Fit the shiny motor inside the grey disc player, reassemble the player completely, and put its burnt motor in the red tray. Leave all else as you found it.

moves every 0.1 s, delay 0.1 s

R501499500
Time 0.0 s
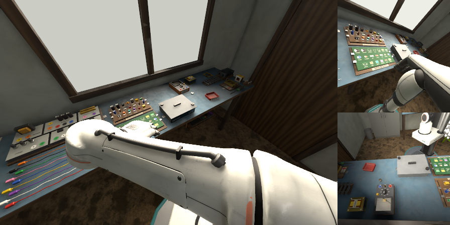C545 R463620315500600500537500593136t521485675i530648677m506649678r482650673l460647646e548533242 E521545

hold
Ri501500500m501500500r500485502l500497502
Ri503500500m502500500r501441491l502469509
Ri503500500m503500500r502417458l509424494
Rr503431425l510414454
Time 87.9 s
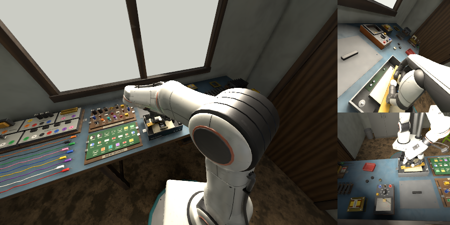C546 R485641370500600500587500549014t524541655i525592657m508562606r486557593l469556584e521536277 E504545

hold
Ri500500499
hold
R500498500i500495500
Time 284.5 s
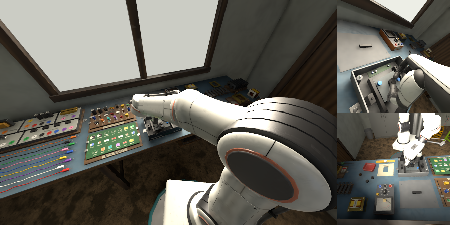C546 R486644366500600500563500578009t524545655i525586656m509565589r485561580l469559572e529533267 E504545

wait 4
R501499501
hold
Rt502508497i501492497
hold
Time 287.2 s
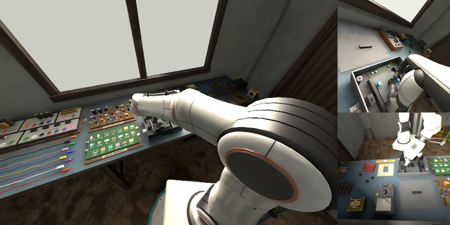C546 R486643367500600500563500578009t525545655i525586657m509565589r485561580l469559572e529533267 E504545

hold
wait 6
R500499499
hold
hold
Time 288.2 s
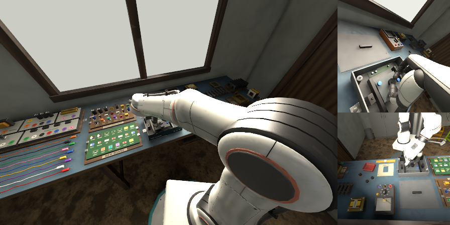C546 R486643366500600500563500578009t525545655i525586657m509565589r485561580l469559572e529533267 E504545

hold
R500500500
hold
hold
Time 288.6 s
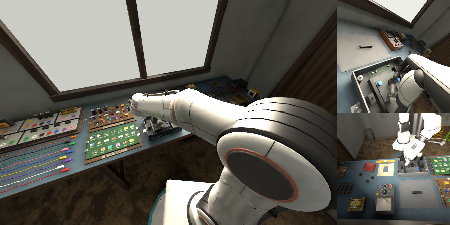C546 R485643367500600500563500578009t525545655i525586657m509565589r485561580l469559572e529533267 E504545

R500500499
hold
hold
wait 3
R501500500
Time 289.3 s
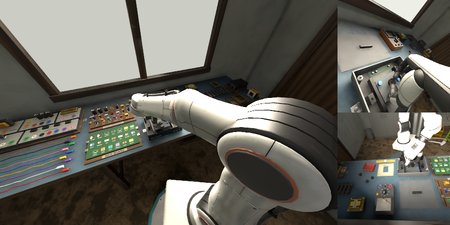C546 R485643366500600500563500578009t525545655i525586657m509565589r485561580l469559572e529533267 E504545

hold
hold
R501500499t500508497
hold
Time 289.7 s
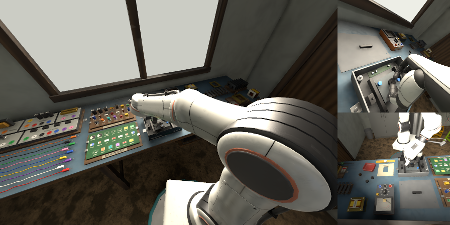C546 R486643367500600500563500578009t525545655i525586657m509565589r485561580l469559572e529533267 E504545

hold
hold
R501500500
hold
R500500500
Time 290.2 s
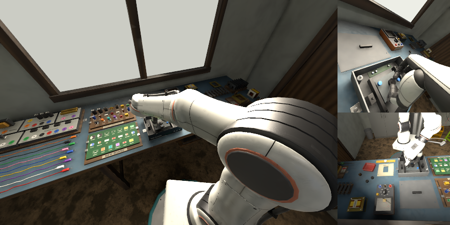C546 R486644367500600500563500578009t524545655i525586657m509565589r485561580l469559572e529533267 E504545

hold
hold
hold
R501500500
hold
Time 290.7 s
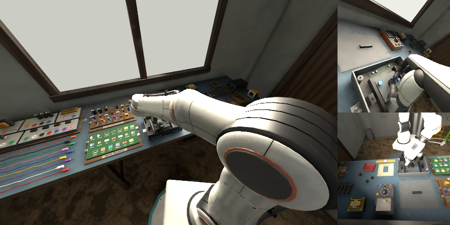C546 R485644367500600500563500578009t524545655i525586657m509565589r485561580l469559572e529533268 E504545

hold
R501500499
R501501499
R501502500
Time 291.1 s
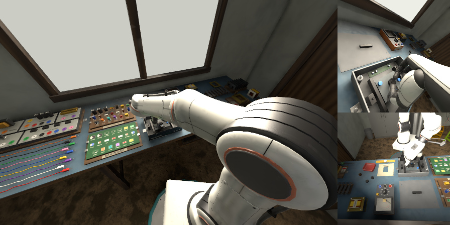C546 R486644367500600500563500578009t524545655i525586657m509565589r485561580l469559572e529533268 E504545

hold
R501501499
R501501499
R501501500
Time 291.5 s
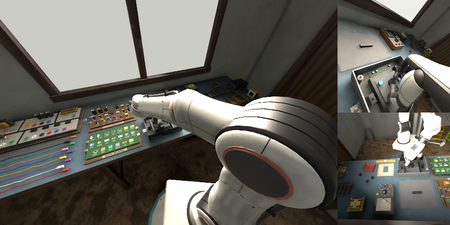C546 R486645367500600500563500578009t524545655i525586657m509565589r485561580l469559572e529533268 E504545

R501502500
R501502499
R501499499
hold
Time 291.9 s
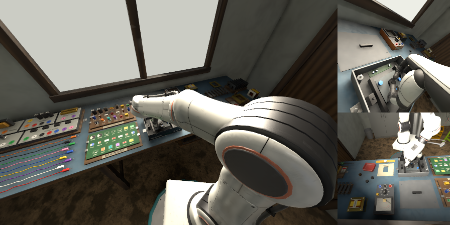C546 R486645367500600500563500578009t524545655i525586657m509565589r485561580l469559572e529534268 E504545

hold
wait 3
Rt501505498i501495498
Rt500501500i500499500l500501500
R501498500t500499500i500501500l500500501
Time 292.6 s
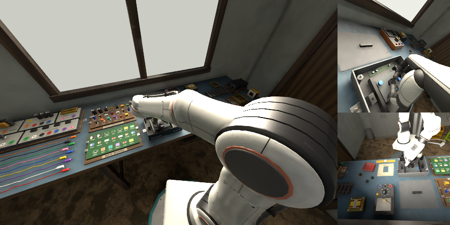C546 R486645367500600500563500578009t524545655i525586657m509565589r485561580l469559572e529534268 E504545

Rt500498500i500502500l500499500
Rt500497500i500503500l501499500
R501499499t500494500i499507500m500498505r500499502l501498503
R501492499t499489501i498511499m500499508r500497508
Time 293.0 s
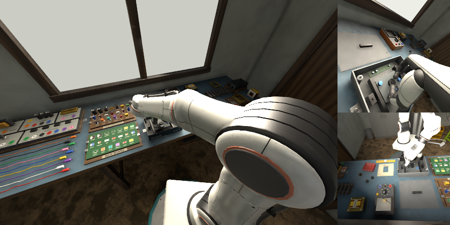C546 R486645367500600500563500578013t524543655i525589657m509564589r485561580l469559573e529533268 E504545

R502484499t497487506i498514504m500499508r500498505l501498508
R508478501500502500500t498491504i498510504m499500509r500498509l501499505
R518477502500504500500m499499507r500498507
R530480503500507500500m500499506r500499506l500500502
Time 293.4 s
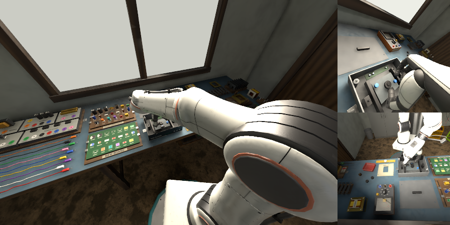C546 R488638367500600500564500576032t522530659i522603661m509563601r486558589l469556580e531533266 E504545

R541487504500510500500l500500502
R547493505500512500500m500500502l501500502
R548496506500512499500r500500501l501500502
R549499505500512499500l501500502
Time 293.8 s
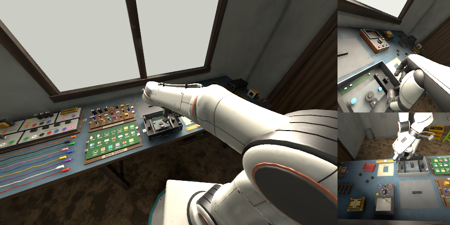C546 R506633369499600500575501566032t522529659i522604661m509562605r486557593l469556582e535532261 E504545

R549500505500513499500
R550502505500513499500l500499501
R548504505500512499500
R544509505500511498500l501499501
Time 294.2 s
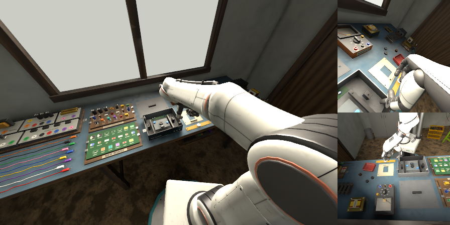C546 R527633371498600500586501551032t522529659i522604661m509562605r486557594l469556584e537532260 E504545

R536513504501510498500
R527518503501508499500
R519520502500505499500
R510518501500503499500
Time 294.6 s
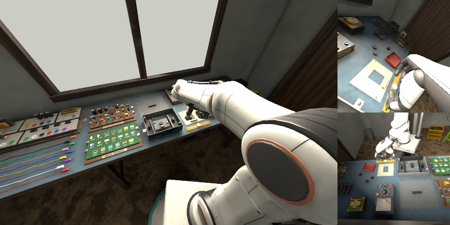C546 R541639373499600500592501539032t522529659i522604661m509562605r486557594l470555585e536533264 E504545

R504514499501503499500
R501508499
R500502500500500499500
hold
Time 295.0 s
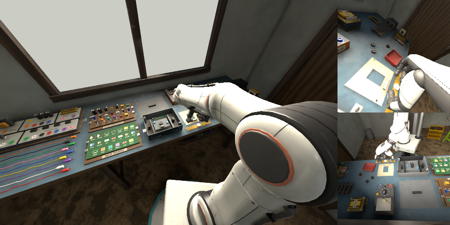C546 R543645373500600500593500536032t522529659i522604661m509562605r486557594l470555585e536533267 E504545

hold
hold
R499503504
R498507509
R498510508
